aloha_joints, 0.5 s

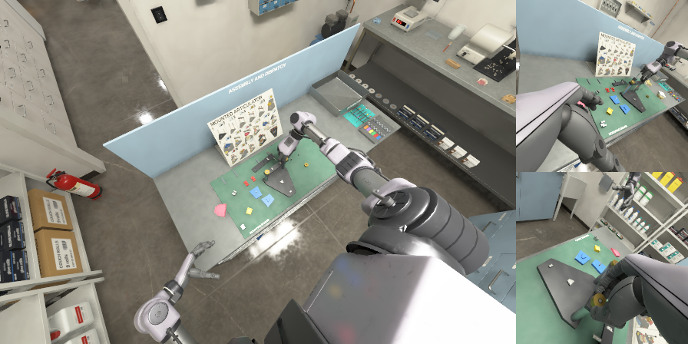R joints 12 39 65 77 -91 -104, 385 -475 146, 0 4 -100, 7 100 4, 20, tips 15 29 125, 22 64 125, 5 65 126, -11 40 66, -27 38 59. L joints -14 6 120 60 -90 8, 298 93 244, -50 -67 -55, -86 47 21, 96, tips 15 12 123, 26 -105 124, 5 -106 125, -16 -106 122, -40 -102 103. Torso joints 752. Base. Head -48 66. Camera 200 -44 962, 27 -30 -91, -74 -67 0
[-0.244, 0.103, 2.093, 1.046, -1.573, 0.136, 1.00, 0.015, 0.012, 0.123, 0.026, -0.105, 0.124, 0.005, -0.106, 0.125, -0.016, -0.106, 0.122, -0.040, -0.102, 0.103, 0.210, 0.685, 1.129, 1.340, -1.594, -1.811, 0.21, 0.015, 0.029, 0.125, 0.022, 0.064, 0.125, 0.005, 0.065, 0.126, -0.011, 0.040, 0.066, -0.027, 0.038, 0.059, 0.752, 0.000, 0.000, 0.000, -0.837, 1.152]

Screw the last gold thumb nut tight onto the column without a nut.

[-0.243, 0.103, 2.093, 1.047, -1.573, 0.137, 1.00, 0.015, 0.012, 0.123, 0.026, -0.105, 0.124, 0.005, -0.106, 0.125, -0.016, -0.106, 0.122, -0.040, -0.102, 0.103, 0.211, 0.685, 1.130, 1.340, -1.594, -1.810, 0.03, 0.018, 0.057, 0.114, 0.021, 0.049, 0.120, 0.005, 0.051, 0.119, -0.011, 0.040, 0.060, -0.027, 0.038, 0.055, 0.752, 0.000, 0.000, 0.000, -0.837, 1.152]
